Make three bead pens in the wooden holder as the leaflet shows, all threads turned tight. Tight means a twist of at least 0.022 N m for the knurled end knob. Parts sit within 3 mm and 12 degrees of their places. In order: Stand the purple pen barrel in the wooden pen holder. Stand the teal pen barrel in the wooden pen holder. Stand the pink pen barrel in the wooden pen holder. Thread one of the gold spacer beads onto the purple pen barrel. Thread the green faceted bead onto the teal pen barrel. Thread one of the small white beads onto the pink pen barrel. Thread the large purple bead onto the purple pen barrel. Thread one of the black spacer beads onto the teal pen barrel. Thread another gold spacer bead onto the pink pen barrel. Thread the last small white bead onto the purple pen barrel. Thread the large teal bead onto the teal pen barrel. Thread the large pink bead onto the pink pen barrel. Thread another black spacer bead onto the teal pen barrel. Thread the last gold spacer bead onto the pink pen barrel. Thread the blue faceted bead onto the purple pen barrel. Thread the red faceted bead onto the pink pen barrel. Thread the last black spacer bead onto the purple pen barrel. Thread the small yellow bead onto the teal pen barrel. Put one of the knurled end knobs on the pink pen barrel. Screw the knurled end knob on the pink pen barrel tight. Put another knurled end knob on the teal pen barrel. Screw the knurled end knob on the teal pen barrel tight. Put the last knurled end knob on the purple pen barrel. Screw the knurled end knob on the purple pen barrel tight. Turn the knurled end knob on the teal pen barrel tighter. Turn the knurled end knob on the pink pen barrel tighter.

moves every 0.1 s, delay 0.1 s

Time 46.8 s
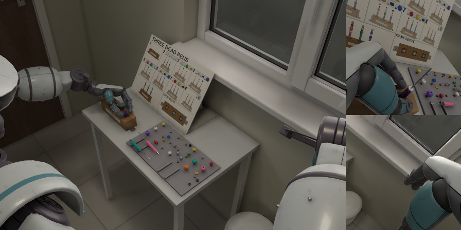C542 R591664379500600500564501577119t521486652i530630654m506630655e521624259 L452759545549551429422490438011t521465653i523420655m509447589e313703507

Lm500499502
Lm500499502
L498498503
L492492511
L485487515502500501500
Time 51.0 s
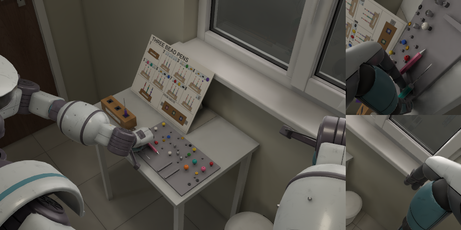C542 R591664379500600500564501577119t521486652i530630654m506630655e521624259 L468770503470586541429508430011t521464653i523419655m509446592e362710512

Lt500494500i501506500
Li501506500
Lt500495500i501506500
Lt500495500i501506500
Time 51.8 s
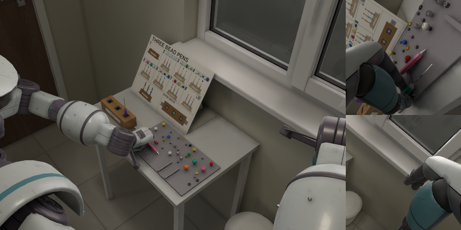C542 R591664379500600500564501577119t521486652i530630654m506630655e521624259 L468770503470586541429508430000t521458654i524428656m509446592e362710512

Li501507498
Lt501492498i501508498m500500496
Lm500500496
Lm500500496
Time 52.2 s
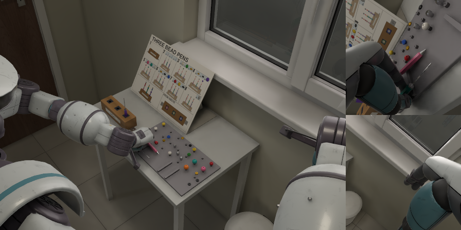C542 R591664379500600500564501577119t521486652i530630654m506630655e521624259 L468770503470586541429508430000t521457653i524429655m509446588e362710512

L500499500
L500494500m500500496
L500486500e500492505
L498477502498500499500m500500496e496487507
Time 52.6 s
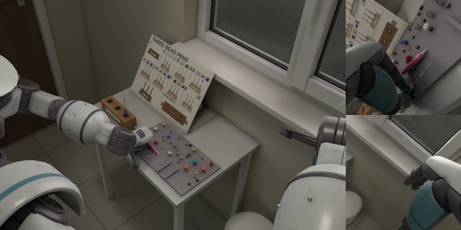C542 R591664379500600500564501577119t521486652i530630654m506630655e521624259 L468768503470586541429509430000t521457653i524429655m509446583e362710512

L495472504496501497500e487485508
L488473510492501494500m500499498
L481479515488501491500
L477482518485501489500
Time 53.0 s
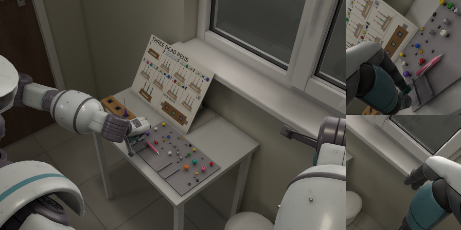C542 R591664379499600500564501577119t521486652i530630654m506630655e521624259 L465758505476591535428507431000t521457653i524429655m509446580e357705515

L477482518484501488500m500499499
L477482518484501488500e440477500
L478483517484501488500e442475497
L478484518484501488500e443475494
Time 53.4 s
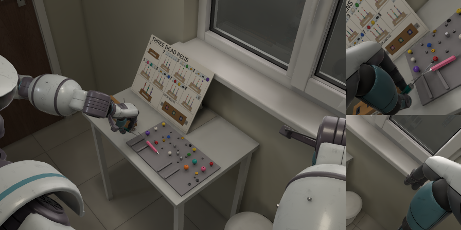C542 R591664379500600500564500577119t521486652i530630654m506630655e521624259 L457751512491598515428504431000t521457653i524429655m509445579e334697516

L479485520484501487500e446476491
L479489523484501487500e450477489
L480491525484501488500e455478488
L482494526484501488500e462480488
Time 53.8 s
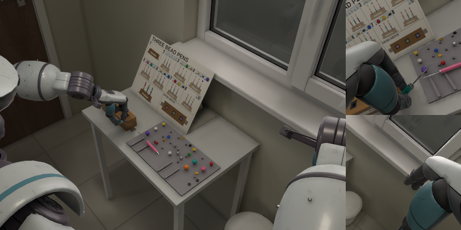C542 R591664379500600500564500577119t521486652i530630654m506630655e521624259 L449746519507600494427501431000t521457653i524429655m509445579e313688514

L483497528483501488500e468482489
L484500530483501488500
L484501532484500488500
L485502531484500488500
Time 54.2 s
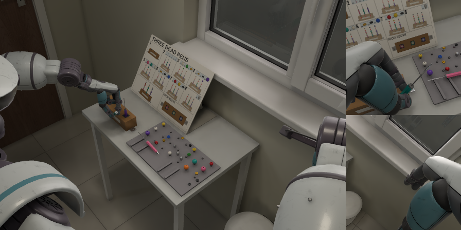C542 R591664379500600500564500577119t521486652i530630654m506630655e521624259 L443744529522593472426497433000t521457653i524429655m509445579e300681509

L486502531484500488500
L489502531484501488500
L492502532484501488500
L496503531484500489500
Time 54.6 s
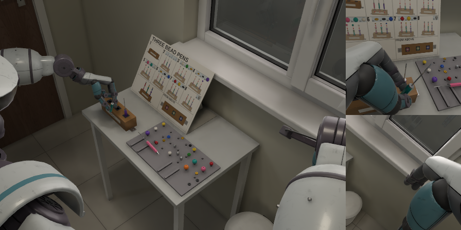C542 R591664379500600500564500577119t521486652i530630654m506630655e521624259 L438744540535580452424495435000t521457653i524429655m509445579e295680507

L500503531484500489500
L504503530484501489500e522524504
L507503528485501489500
L508501523488501491500
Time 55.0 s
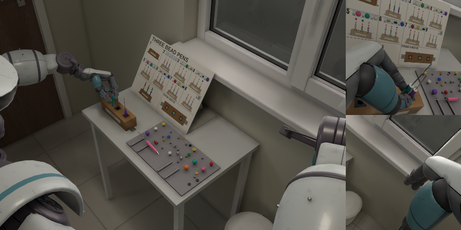C542 R591664379500600500564500577119t521486652i530630654m506630655e521624259 L439745552546561435422492437000t521457653i524429655m509445579e301688508

L506502516491500494500
L503500508495500497500
L501501502
hold
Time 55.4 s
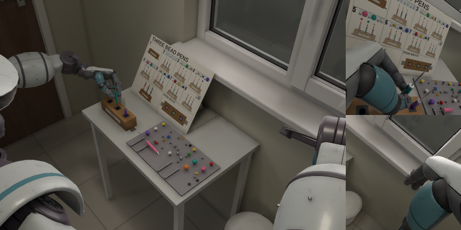C542 R591664379500600499564501577119t521486652i530630654m506630655e521624259 L441745558549550429421491439000t521457653i524429655m509445579e309696509

L500500500
L500500500500499500500
L499502500501497500500
L499504499501495500500
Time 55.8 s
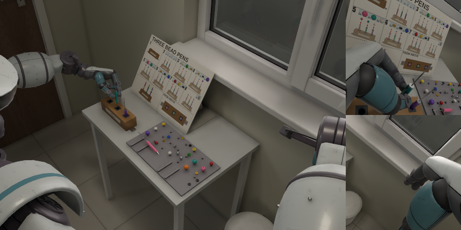C542 R591664379500600500564501577119t521486652i530630654m506630655e521624259 L441745558550550429422491438000t521457653i524429655m509445579e309696509

L498505498501494500500
L498505498501494499500
L498505498502493499500
L499507498502493500500
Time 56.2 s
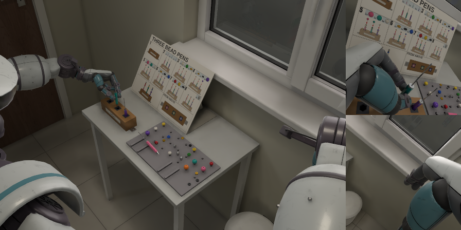C542 R591664379500600500564501577119t521486652i530630654m506630655e521624259 L441747557556551435427492432000t521457653i524429655m509445579e305695507

L500506498501495500500
L499506499500497500500
L500506500
L500506500
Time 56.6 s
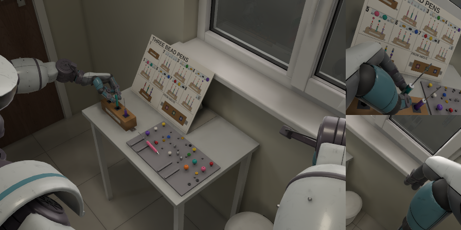C542 R591664379500600500564501577119t521486652i530630654m506630655e521624259 L441749557560552439432493427000t521457653i524429655m509445579e302695506

L500506500
L500506500
L500506500
L500507500
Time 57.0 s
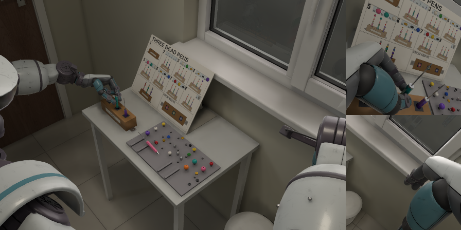C542 R591664379500600500564501577119t521486652i530630654m506630655e521624259 L441752557560552439432493427000t521457653i524429655m509445579e302696505

L500507500
L500506500
L500506500e500500500
L500506500e501500501
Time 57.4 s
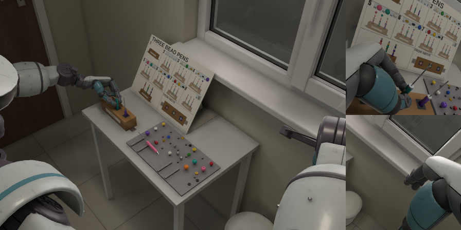C542 R591664379500600500564501577119t521486652i530630654m506630655e521624259 L441754557560552439432493427000t521457653i524429655m509445579e303698505

L500506500
L500506500
L500506500
L500506500
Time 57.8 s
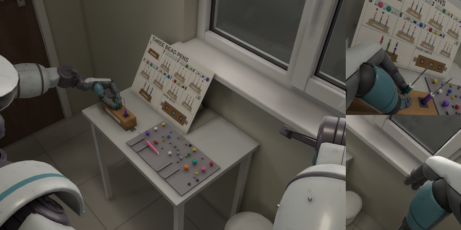C542 R591664379500600500564501577119t521486652i530630654m506630655e521624259 L441757557560552439432493427000t521457653i524429655m509445579e304698505

L500506500
L500506500
hold
hold
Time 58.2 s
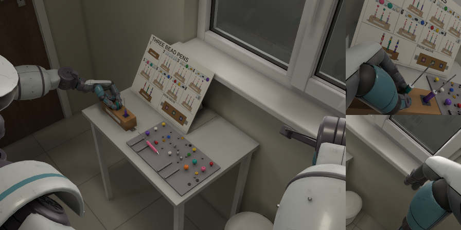C542 R591664379500600500564501577119t521486652i530630654m506630655e521624259 L441759557560552439432493427000t521457653i524429655m509445579e304700505

hold
Lt501496499i501504499
Lt501500500i500501500
Lt500501500i500499500
Lt500501500
Lt500501500i500499500
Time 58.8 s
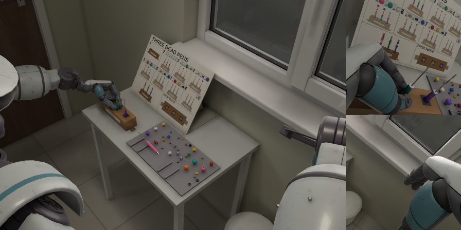C542 R591664379500600500564501577119t521486652i530630654m506630655e521624259 L441759557560552439432493427002t521458653i524428656m509445579e304700505

Lt500501500i500499500
Lt500505500i499495500m500500501
Lt500507500i499492499m500499504
Lt500505500i499493499m500501505
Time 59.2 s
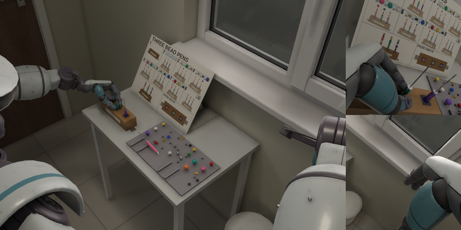C542 R591664379500600500564501577119t521486652i530630654m506630655e521624259 L441759557560552439432493427004t521460653i524426656m509444579e304700505

Lt500502500m500501509
Lm500501506
Lm500499505
Li500501500m500500503
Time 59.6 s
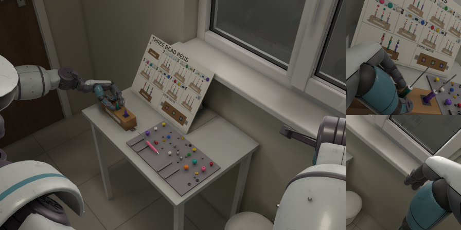C542 R591664379500600500564501577119t521486652i530630654m506630655e521624259 L441759557560552439432493427012t521465653i523419655m509446586e304700505

Lm500500503
hold
Lm499500502
hold
L496497504t500496500i500503500m500500502
L489491511t500494500i500504500m500500501
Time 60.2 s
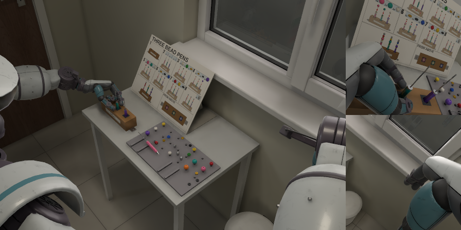C542 R591664379500600500564501577119t521486652i530630654m506630655e521624259 L441759557560552439432493427012t521465653i523420655m508445592e304700505

L478486510501500500500i500505500
L467485500503500502500t500495500i500505500
L461489483505500504500t500498499i500502499e461469489
L462494466506500505500t501494498i501506498m500500498e457461487
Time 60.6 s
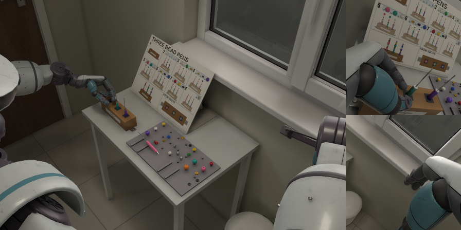C542 R591664379500600500564501577119t521486652i530630654m506630655e521624259 L431754559559555441432494427002t521458653i524425655m508445593e299696504

L478498454506501506500t500499500i500501500m500501500e464463488
L501499449507501506500t500497500i500503500m500500499e478472493
L521499451507502506500t500495499i501505499m500500496
L531499456506502506500t501491497i502508497m500500496
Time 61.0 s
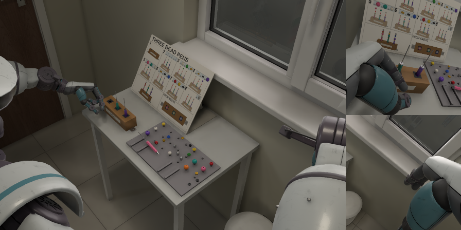C542 R590664379500600500564500577119t521486652i530630654m506630655e521624259 L425754541554565447432496427000t522455653i524429654m508446592e285682499

L534500461505501505500t500503501i500497501m500500502
L535501465505501505500i499494502
L536502467505501505500
L541504470506501505500
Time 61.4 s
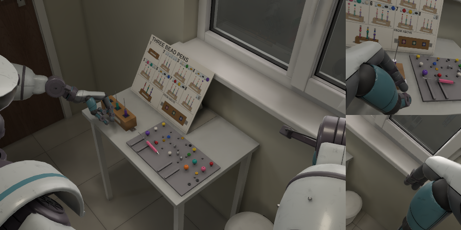C542 R591664379500600499564501577119t521486652i530630654m506630655e521624259 L438754525548573451431496427000t522455653i525428655m508446592e288680503

L547506472506500505500
L552508475507500505500
L554510478507500505500
L555511480507501506500e552535511
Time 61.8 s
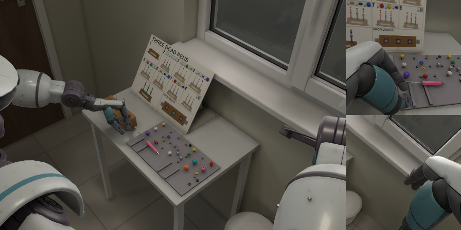C542 R591664379500600499564501577119t521486652i530630654m506630655e521624259 L457757514542580457431498428000t522457653i524427655m508446593e301690507

L554512481507501506500e555532509
L547509484506500505500e549526506
L536508487505500503500e538521503
L520504492503500502500
